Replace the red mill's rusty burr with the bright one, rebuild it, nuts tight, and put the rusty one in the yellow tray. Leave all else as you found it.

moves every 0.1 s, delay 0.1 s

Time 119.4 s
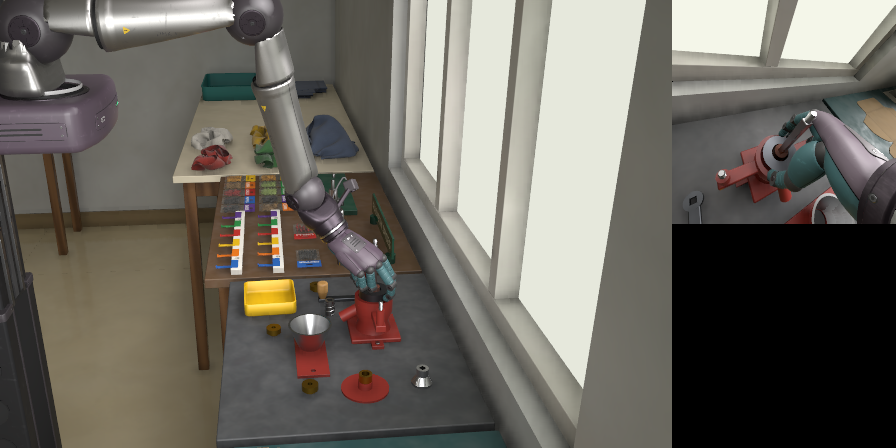C522 R518662562518596522577500437055t515512624i524581626m507582625r490540566l479539559e465530548

R499500500t501518498i499491499l501500497
Rt501518498i499490499m500492499r500500497
Rr500500497l501501497
hold
Rr500500497l500500498
Rl500500498
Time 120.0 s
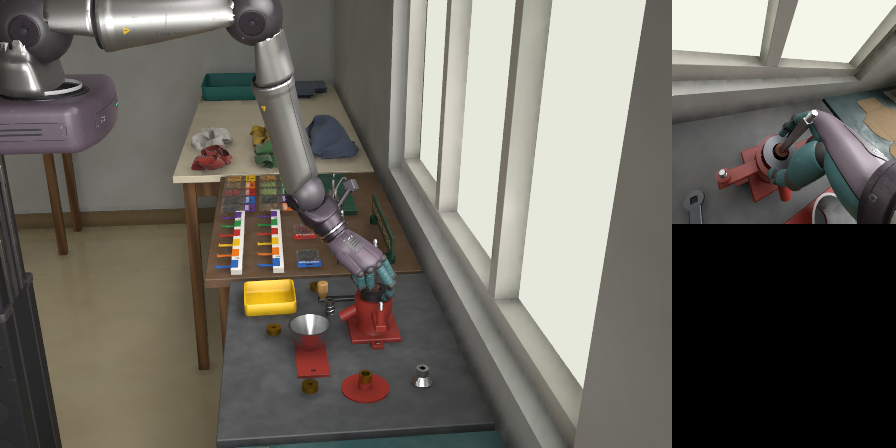C522 R518662562518596522577500437051t515514624i524580625m507581625r490540561l479540555e464530548

R499494500r500500497l500500498
R499484500
R499470499
R500458499r499501499l500501499
R499451498
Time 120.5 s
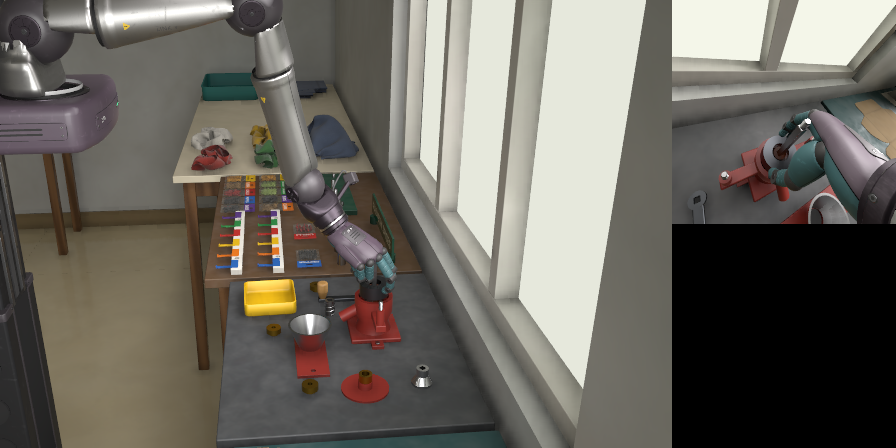C522 R518657563518596522577500437051t515514624i524580625m507581625r491540558l479540552e464526548

R499448499
R499448499t502518497r500501499l500501499
R499448499
R499450499
R498452499r500502499
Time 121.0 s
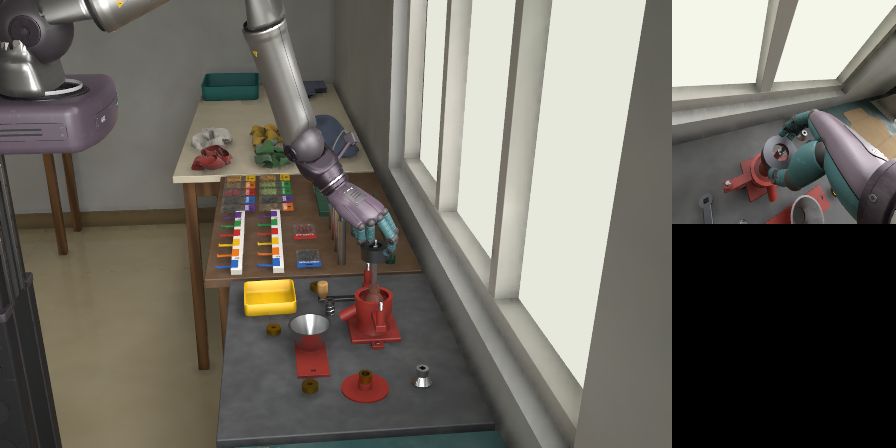C522 R518636562518596522577500437051t515514624i524580625m507581625r490542557l478542551e460507548

R492462496
R482475492
R468493485e495489481
R455507479
R446519475
